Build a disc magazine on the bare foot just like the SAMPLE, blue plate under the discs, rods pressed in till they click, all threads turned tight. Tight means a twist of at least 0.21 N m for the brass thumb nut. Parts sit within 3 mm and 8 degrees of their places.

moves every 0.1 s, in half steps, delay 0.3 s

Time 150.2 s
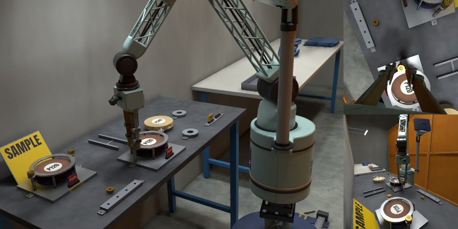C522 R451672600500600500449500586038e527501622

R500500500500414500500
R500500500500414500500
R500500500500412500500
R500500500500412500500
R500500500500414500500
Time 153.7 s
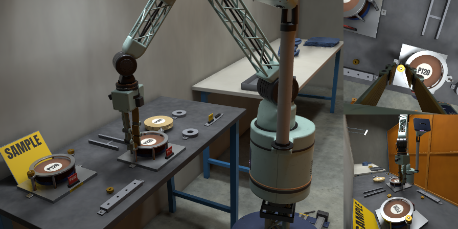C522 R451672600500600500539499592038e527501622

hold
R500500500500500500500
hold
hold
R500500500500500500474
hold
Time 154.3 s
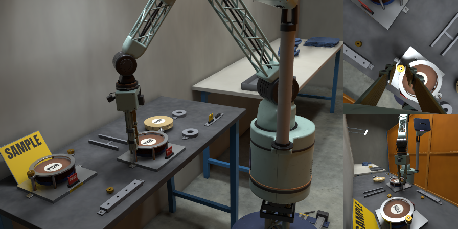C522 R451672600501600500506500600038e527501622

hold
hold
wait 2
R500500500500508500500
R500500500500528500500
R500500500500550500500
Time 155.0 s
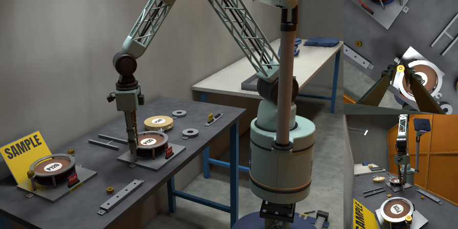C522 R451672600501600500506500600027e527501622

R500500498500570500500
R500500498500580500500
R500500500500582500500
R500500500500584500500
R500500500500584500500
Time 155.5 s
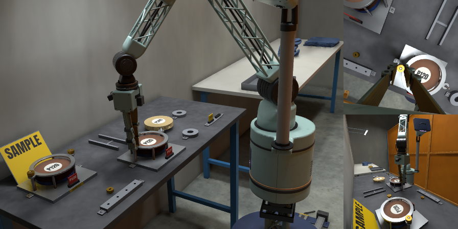C522 R451672600501600500538500593027e527501622

R500500500500584500500
R502500500500584500500
R502500500500584500500
R502500500500584500500
R502500500500584500500
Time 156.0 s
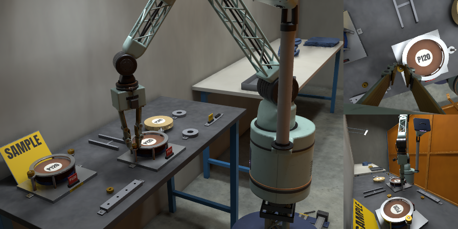C522 R451672600500600500591500542027e527501623

R502500500500584500500
R502500500500584500500
R502500500500584498500
R502500500500584498500
R502500500500582500500
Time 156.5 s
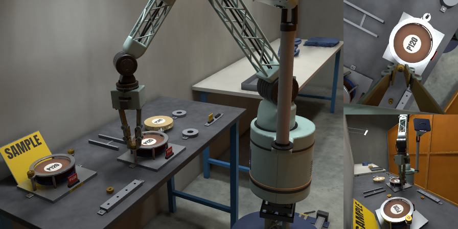C522 R451672600500600500595500468027e527501623

R502500500500584500500
R502500500500584500500
R502500500500584498500
R502500498500584498500
R502500498500584498500
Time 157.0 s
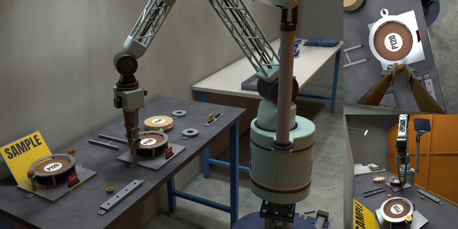C522 R451672600500600500554500416027e528501623

R502500498500584500500
R502500500500584500500
R502500498500584500500
R502500498498584498500
R502500498498584500500
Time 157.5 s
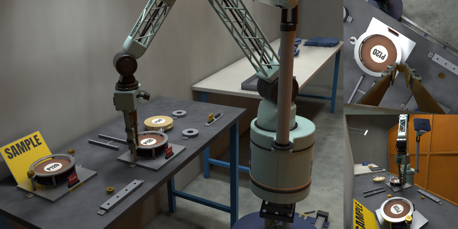C522 R451672600500600500473500404026e527501622

R502500498498582500500
R500500500500572500500
R500500502500556498500
R500500502500532500500
hold
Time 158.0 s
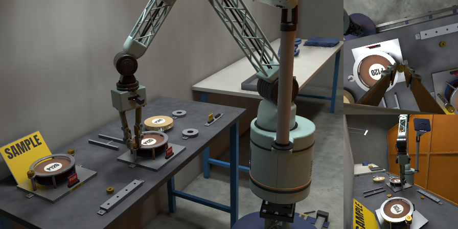C522 R451673599500600500415500447027e527501622

hold
R500500500500500500510
R500500500500500500509
hold
hold
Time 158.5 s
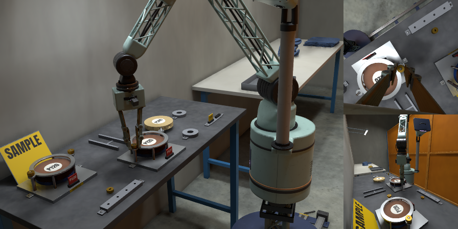C522 R451673600500600500404500471026e527501622

hold
R497500512
R493500529
R489500539
R490500537
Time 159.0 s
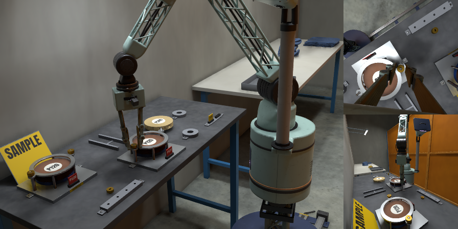C522 R451673600500600500404500471036e527501622

R492500525
hold
hold
hold
R500500500502500500464
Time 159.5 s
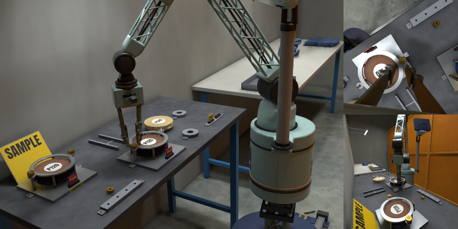C522 R449673607500600499404500471036e526501627

hold
hold
hold
hold
hold
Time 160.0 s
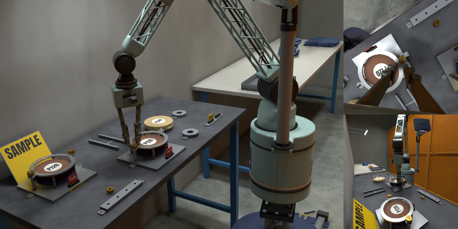C522 R449673607500600500404500471020e526501626

R500500498
R504500491
R505500485
R506500483
R506500481
R506500481
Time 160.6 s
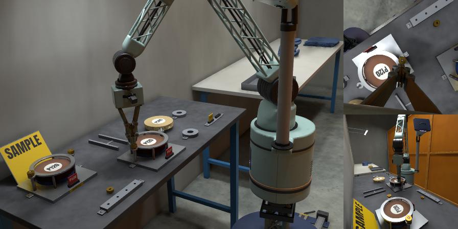C522 R449673607500600500404500471000e526501626

R506500481
hold
hold
R511500480
R515500479
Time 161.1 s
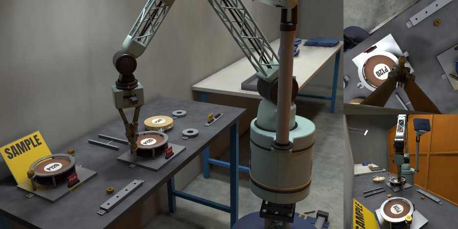C522 R449672607499600502404500472000e527501625

R517500479
R521500480
R525500481
R527500481
R531500482
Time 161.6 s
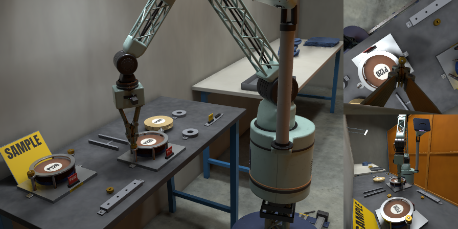C522 R449672607498600503404499472000e527500625

R531500482
R531500482
hold
hold
R515502487
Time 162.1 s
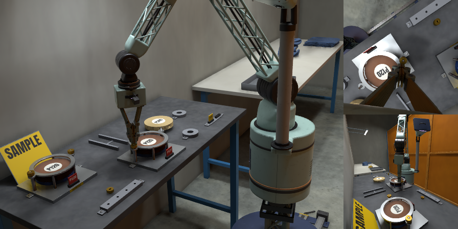C522 R450672607497600502404497473000e529499625

R508502493
R504502499
R501500504
hold
R502500502
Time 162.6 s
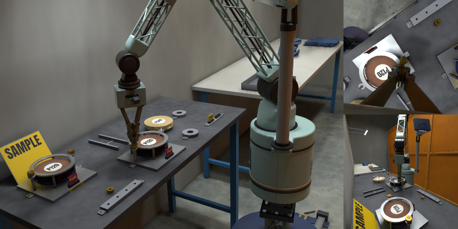C522 R450672607498600502404498473000e528500625

hold
hold
R500500500
hold
R500490500500500500540
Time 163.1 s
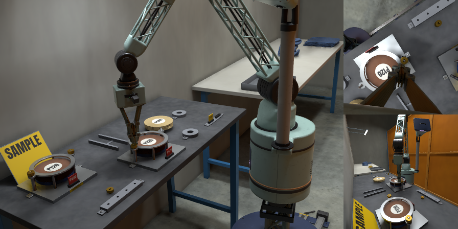C522 R450672608500600500404500471000e527500627

R500472500500500500540
R497452493500496500540
R495440485500488500540
R488452462500478498500
R483478439500470498500
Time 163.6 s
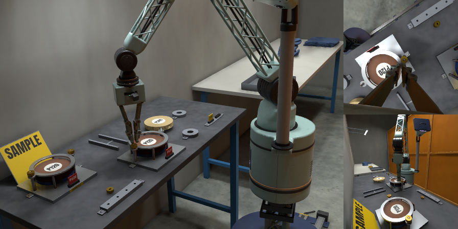C522 R450669608500600500404500471015e529499627

R473506418500464498500
R471518410500462500500
R470520405498462500500
R470524403498464500500
R470524403498464502500
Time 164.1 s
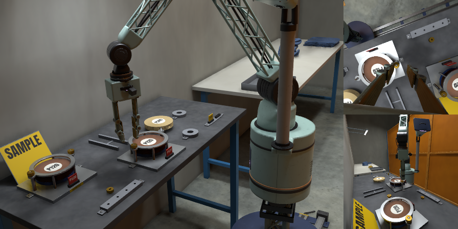C522 R446662595501600501414501449048e531499623

R470522403498462502500
R470522405498462502500
R470524405496462501500
R471526408495464503500
R473530412495464503500
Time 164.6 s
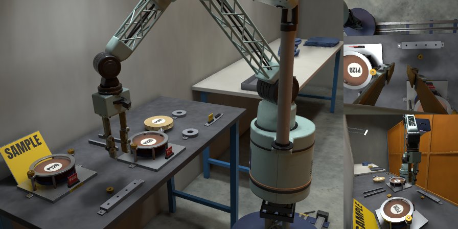C522 R438667570501600502435502424048e522508608

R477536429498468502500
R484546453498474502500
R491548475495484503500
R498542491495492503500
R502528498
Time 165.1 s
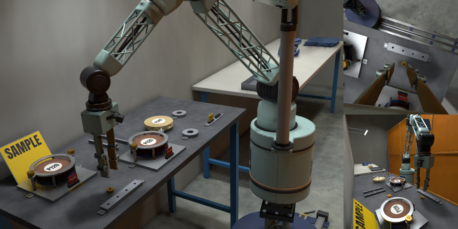C522 R432673551501600502459502409048e515518595

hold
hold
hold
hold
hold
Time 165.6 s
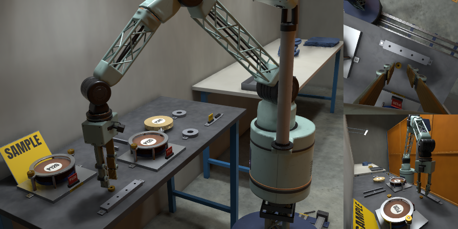C522 R431682547500600500466500406048e511523591

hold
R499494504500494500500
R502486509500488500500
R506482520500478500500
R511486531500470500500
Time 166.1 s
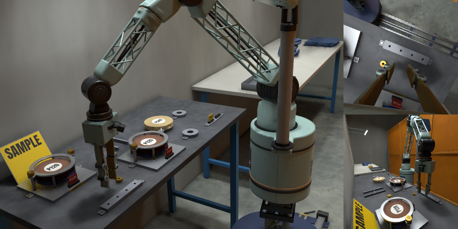C522 R431682547500600500467500406048e511523592

R513492542500464500500
R514492546500464500500
R514494546500464498500
R513500542500464498500
R511506533502468498500
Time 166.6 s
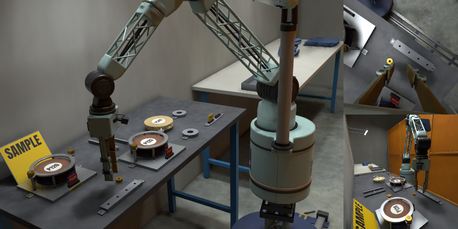C522 R433678554500600500490499400048e514519596

R509510525502474500500
R505516513502484500500
R501520506502492500500
R500514500
hold
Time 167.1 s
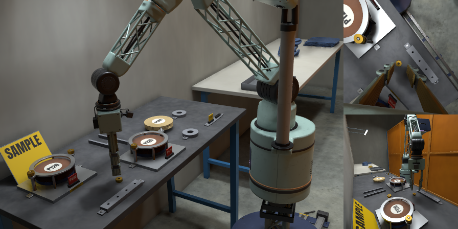C522 R436679563500600499518499402048e515515601

hold
R500500500
R500504500
R501512504
R504524509
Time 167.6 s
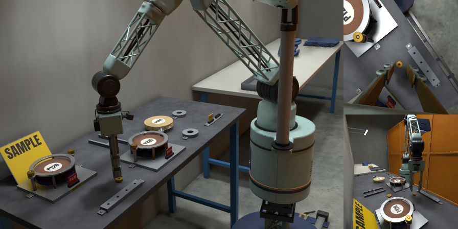C522 R436681564500600500520500402048e514516601

R504536511
R503542507
R501538504
R500526502
R500512500500500500500
